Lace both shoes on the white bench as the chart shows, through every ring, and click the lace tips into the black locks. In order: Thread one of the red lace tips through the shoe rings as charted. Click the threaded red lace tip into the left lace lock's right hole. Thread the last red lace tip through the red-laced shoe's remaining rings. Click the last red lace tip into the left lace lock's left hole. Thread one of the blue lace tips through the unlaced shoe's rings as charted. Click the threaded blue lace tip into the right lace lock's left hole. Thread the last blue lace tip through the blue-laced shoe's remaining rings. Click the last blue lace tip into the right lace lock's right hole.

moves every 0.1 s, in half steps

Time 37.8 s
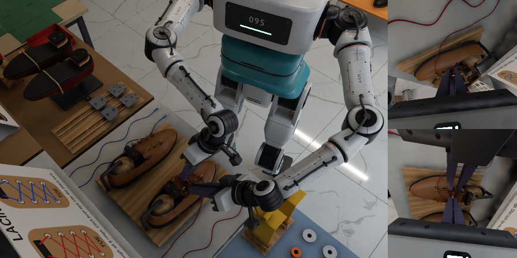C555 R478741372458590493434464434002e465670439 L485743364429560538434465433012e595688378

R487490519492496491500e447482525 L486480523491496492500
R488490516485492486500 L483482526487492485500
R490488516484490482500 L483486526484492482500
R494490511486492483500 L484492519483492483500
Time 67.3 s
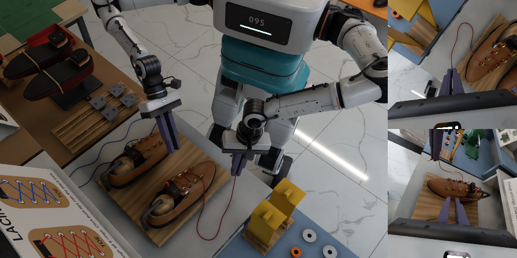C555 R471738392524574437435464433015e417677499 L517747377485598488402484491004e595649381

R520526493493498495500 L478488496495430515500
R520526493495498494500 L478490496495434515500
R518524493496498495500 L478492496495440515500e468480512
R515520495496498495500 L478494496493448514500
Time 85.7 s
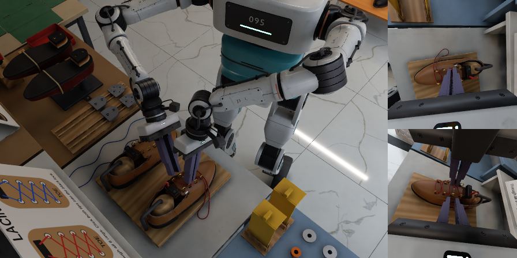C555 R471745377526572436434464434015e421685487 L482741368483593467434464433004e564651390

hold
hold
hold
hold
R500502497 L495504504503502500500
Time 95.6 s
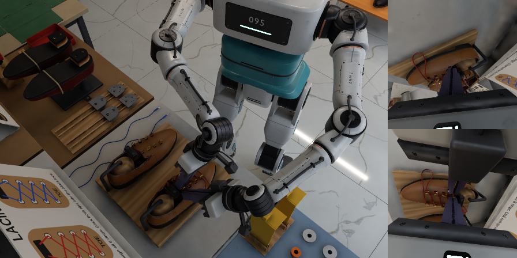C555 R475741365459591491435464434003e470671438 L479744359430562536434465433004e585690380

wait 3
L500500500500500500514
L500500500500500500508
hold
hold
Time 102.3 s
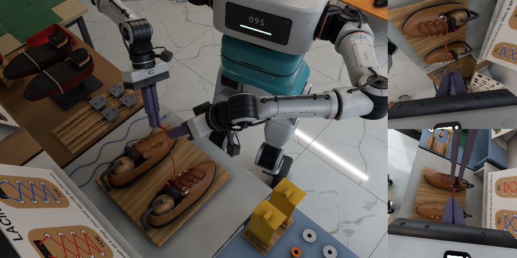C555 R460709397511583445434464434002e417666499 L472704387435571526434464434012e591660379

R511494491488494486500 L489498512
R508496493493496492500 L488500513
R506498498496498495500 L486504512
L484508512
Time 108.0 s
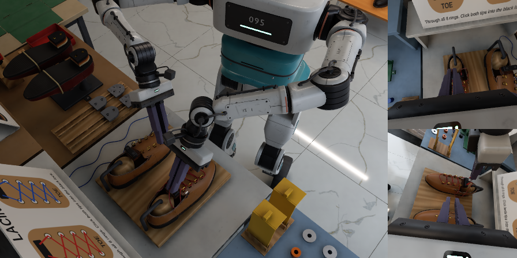C555 R464727395517579441435464433015e417675501 L471731356465587465429500570004e568659385

L500510500
L501506502
hold
hold
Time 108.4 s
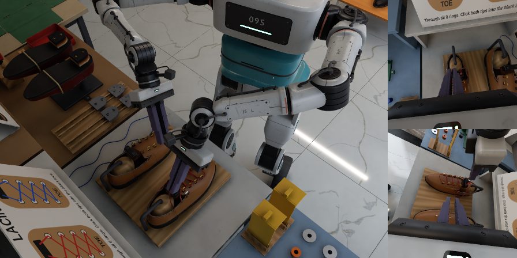C555 R464727395517579441435464433015e417675501 L471732357465587465429500570005e568660385

hold
L500510497
L502516499
L502520499
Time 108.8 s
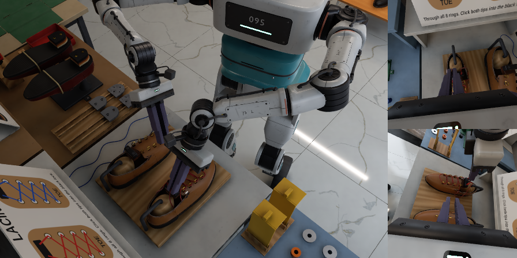C555 R464727395517579441435464433015e417675501 L471733357465587465429499570005e568661385

L502520499
L502520499
L502520499
hold
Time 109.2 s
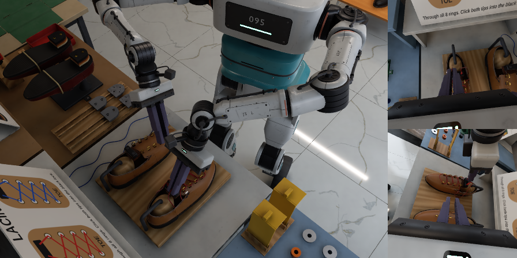C555 R464727395517579441435464433015e417675501 L471735357464587465429499570005e568662385

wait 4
L502508499
L502502499
L502500499
L502498499
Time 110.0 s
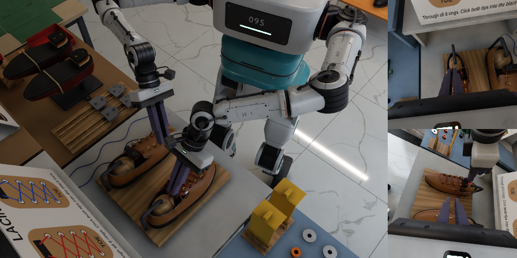C555 R464727395517579441435464433015e417675501 L471735357465587465429499570005e568662385

hold
hold
L502498499499500498515
L502498499499500498510
hold
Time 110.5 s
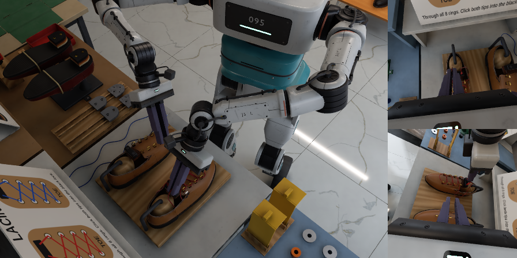C555 R464727395517579441435464433015e417675501 L471735357465587465429500570005e568662385

hold
hold
hold
L501492504
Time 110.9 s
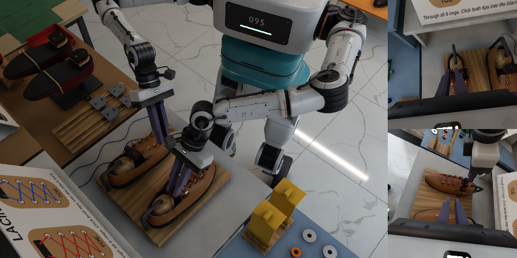C555 R464727395517579441435464433015e417675501 L471735357465587465429500570015e568661385

L508478512
R500494500 L518458511e520468499
R500482500 L528442508e530458498
R501474502500502500500 L539442503
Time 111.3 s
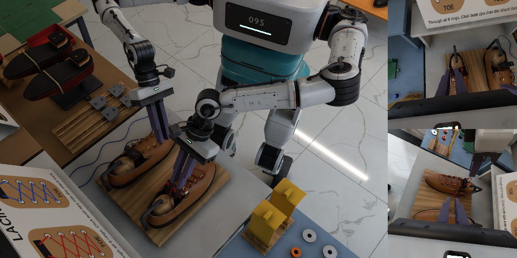C555 R464725395517579441435464433015e417674501 L476724359465587464429500570015e572655385

R503476500500504500500 L550456499500502500500
R507484502504510499500 L561472500497510497500
R514492507513522497500 L569486506495520494500
R522496513520534493500 L574492512491530492500
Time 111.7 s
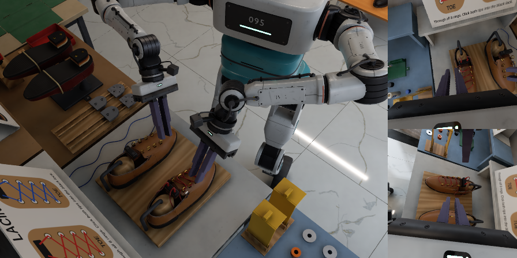C555 R465722396513582444428468438015e417672497 L488719359464586465435503576015e587651382

R530500516525544492500e516472442 L581494517488538489500e588488495
R535500520529554491500e524466427 L586496520485546486500e594490501
R539500524535562488500e531466417 L586496523484554485500e597498506
R541502526538566486500e539470416 L586498526484556485500e597502511
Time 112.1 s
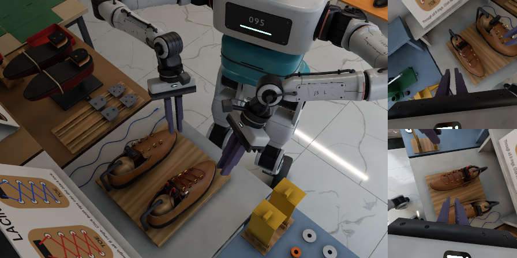C555 R474722401499593464405488472015e422665482 L509717364459586469471520594015e608649382

R542502527536566487500e544472422 L585500527483558483500
R545502527535564488500 L580500526483556483500
R544500526533558490500 L575498525484552485500
R537500521528550489500 L567498522487544488500
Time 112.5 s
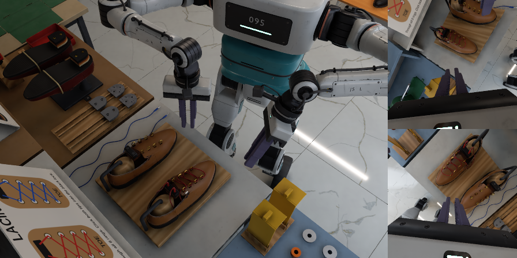C555 R484722407497600491401498517015e432661467 L526717370457587475513533593015e628652386

R530500516522540492500 L554500517491534489500
R520500511516526494500 L536500511493524492500
R510500505507512496500 L515500505
hold
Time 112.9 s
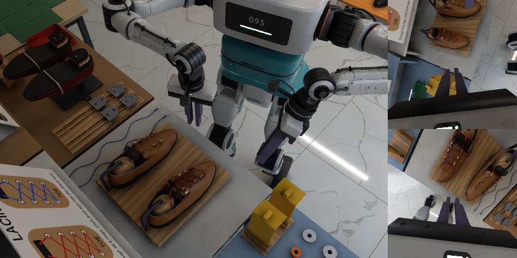C555 R487722409500600500406500533015e435661462 L533717372457587478527536589015e637655389

hold
hold
L502500499 B500500497
B500500486
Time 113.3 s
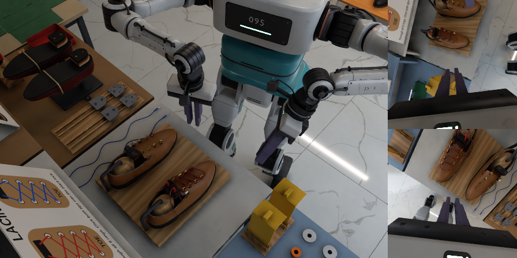C555 R487722409500600500406500534015e435661463 L532717372457588478528536589015e636654389

B500500471
L496500501 B500500456
R498500501 B500500445
R498500501 B500500437
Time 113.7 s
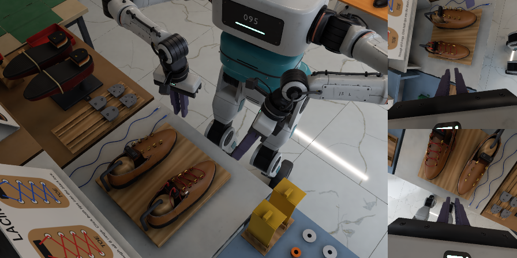C555 R477722418500600500411500545015e432661478 L517717376455588483538536585015e622654379

R498500501 B500500432
B500500430
L498500501 B500500432
L500500500500502500500 B500500438
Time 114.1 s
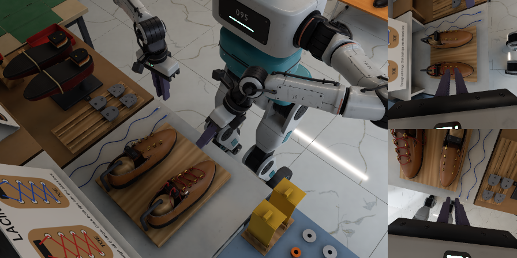C555 R461722438500600500424500565015e431661504 L490717387452588494557536574015e596654367

B500500447
L502500499500500500500 B500500459
R502500499 B500500473
B500500488
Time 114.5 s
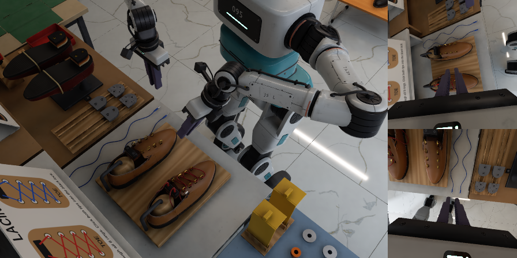C555 R455722449500600500431500573015e433661520 L478717395452588500566536566015e579654362

R503500497 L503500497
hold
hold
hold
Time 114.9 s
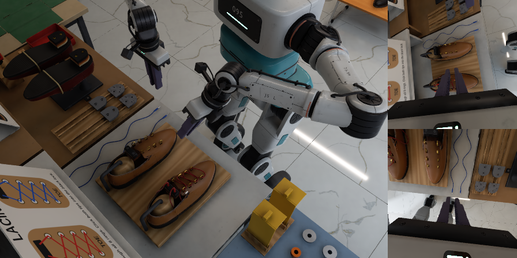C555 R455722448500600500431500573015e434661520 L479717395452588500566536566015e579655362

R506544495500500500509 L500530500
R511588488 L500558500
R508608491 L498552501
R502608499 L498528501
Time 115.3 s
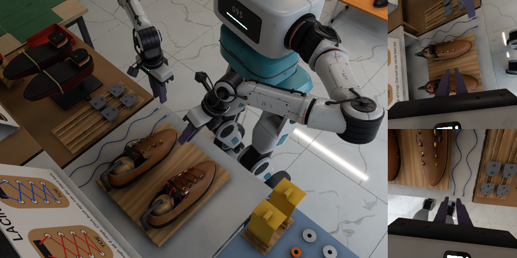C555 R457741446500600501431500573024e433669518 L479726395452588500566536566015e578658361

R497600505e495544504 L501510502
R491590508
R492572507
R495554504
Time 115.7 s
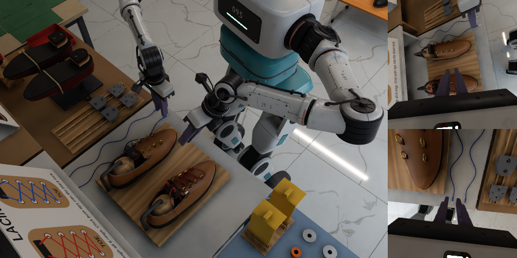C555 R456759448500600501431500573024e433679518 L479727395452588500566536566015e578659361

R497532503
R498516501
hold
hold
hold
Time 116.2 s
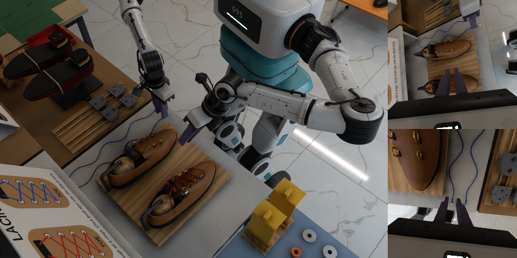C555 R455762448500600500431500573024e433681518 L479727395452588500566536566015e578659361

R500514500500496500500
R499526498500494500500
R499530498500494500500
R500526500
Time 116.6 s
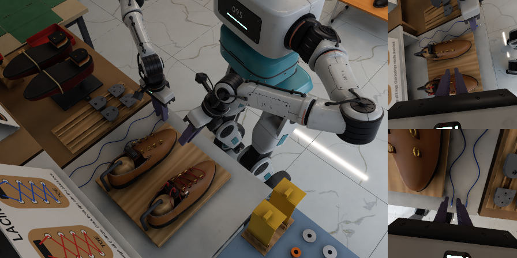C555 R455767448500600500429500570024e433684518 L479727395452588500566536566015e578659361

R500518500498498501500
R500512500
R500506500
R500504500
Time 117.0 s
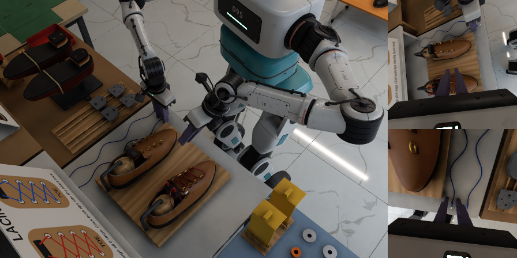C555 R455770448500600500428500570024e434685518 L479727395452588500566536566015e578659361

hold
hold
R500504500500500500476
hold
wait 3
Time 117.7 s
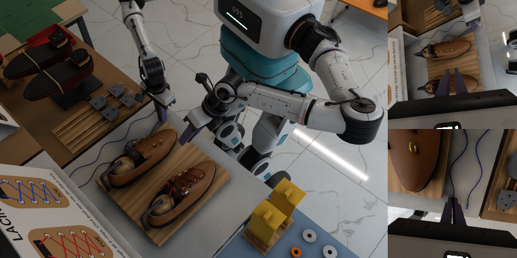C555 R455770448500600500428500570005e434685518 L479727395452588500566536566015e578659361

hold
hold
hold
R509456492e499474493
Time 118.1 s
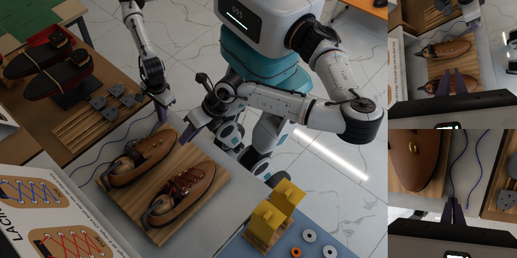C555 R455770448500600500428500570005e434685518 L479727395452588500566536566015e578659361

R514414485e498452489
R511430485499506498500 L498502501
R503472492498512494500 L493504504499498498500
R495492488494522490500 L487506509497498497500
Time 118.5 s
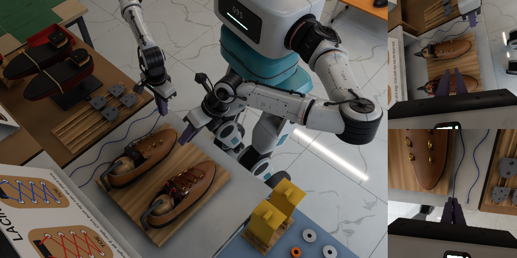C555 R457757445501600498431502573005e433679517 L478728395452588499565536567015e576658361

R493496485491534487500 L483510514496498495500e457484505
R490494482488546484500 L480514517493496495500
R489494478484554479500 L476516521492496494500
R485494473482560476500 L473518524493496492500
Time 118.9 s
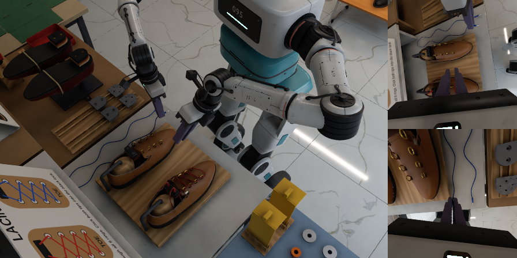C555 R455756442510599490455514588005e432682523 L475730398455589495565536567015e565655363

R481494472482566476500 L470518523493496492500
R479494470481568475500e497516545 L470520526493496492500
R479496470481568475500 L470522526491496492500
R479496470482566476500 L470522526491496492500
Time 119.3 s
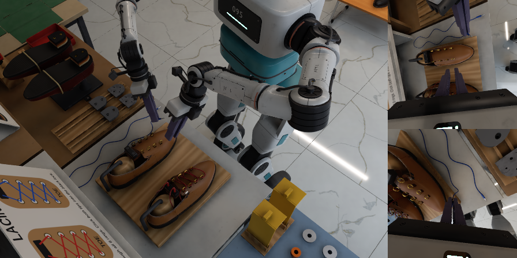C555 R451754435518592466514532594005e432686533 L467735405462592488565536567015e549654368

R477494470483560478500 L470522526493496492500
R477494470484552479500 L470520523495496494500e441500530
R476498473487546482500 L471520522496498495500e448498532
R478498477490536488500 L475520519496498495500e457504527
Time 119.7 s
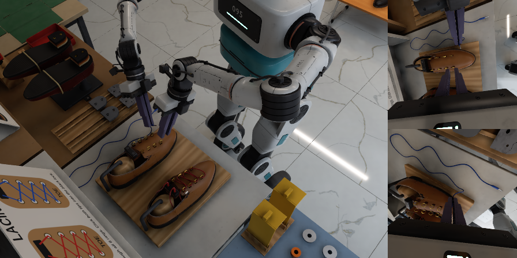C555 R445753428514585449556536575005e432690538 L460740410468593482566535567015e536653374

R482498479493524492500 L476518515e466512519
R487498479496512495500 L481518511e475512514
R494500478 L482516507498500501500
R500500476 L487516506
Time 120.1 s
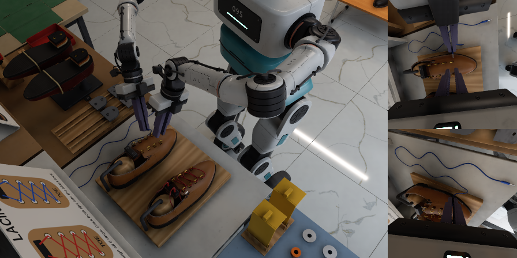C555 R442753424512582444565536567005e432691536 L456744413469593481565536567015e529656378

R502500477 L488512505
R501500486 L494506502
L497502500
hold
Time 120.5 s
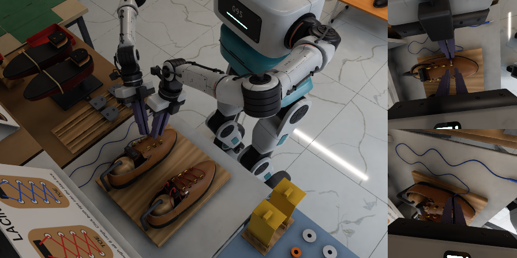C555 R443753420512582444565536567005e433691533 L454745413468593481565536567015e528657379

L500500500
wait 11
R506496498 L497506500
R510494494501502502500 L496510498
R513492491 L496512498
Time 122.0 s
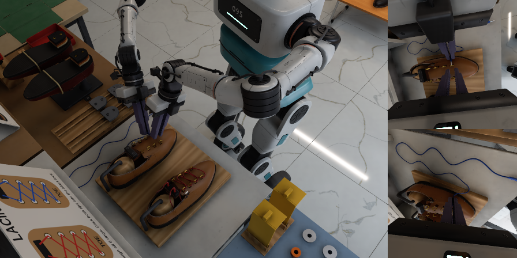C555 R444752420511582444566536566005e433691532 L454746413468593481565536567015e528658379

R513492491500500500500 L496510498
R512494492 L497508500
R510494494 L497508500
hold
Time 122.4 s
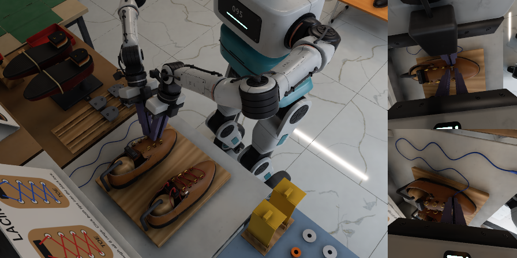C555 R446751418511582444566536566005e433690530 L453748413468593481565536567015e527659379

hold
hold
L500500500500500500485
hold
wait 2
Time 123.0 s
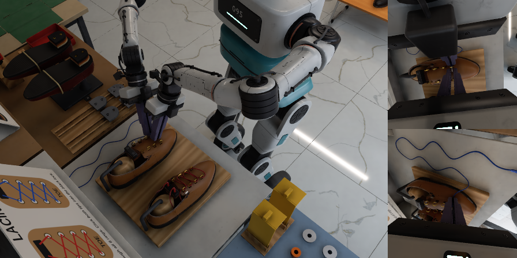C555 R447751418511582444566536566005e433690530 L453749413468593481565536567003e527659379

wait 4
R500500500500500500514
R500500500500500500508
hold
hold
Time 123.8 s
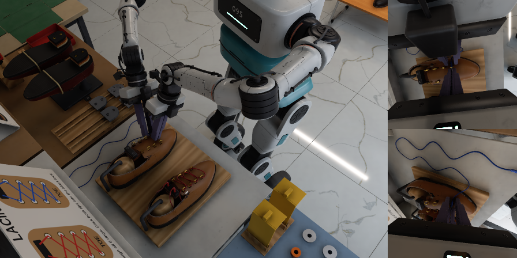C555 R447751418511582444566536566019e433690530 L453749413468593481565536567002e527659379

R501496502495496494500 L504496499497498497500
R501488504487492485500 L510492494492496491500
R501482504483492483500 L515488493490494488500
R508480501487494488500 L518484493491494489500
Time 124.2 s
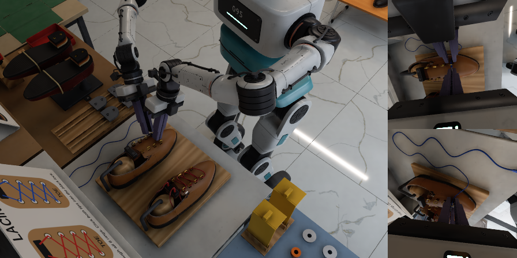C555 R447748419520576439566536566013e433693535 L455747412474593475565536567002e525657382

R518480493496498495500e497490500 L519482491499500498500
R525480486507504508500 L519482489512506511500
R528482484509504511500 L519484489520510520500e576500442
R527486482 L516488491524512524500e586508441
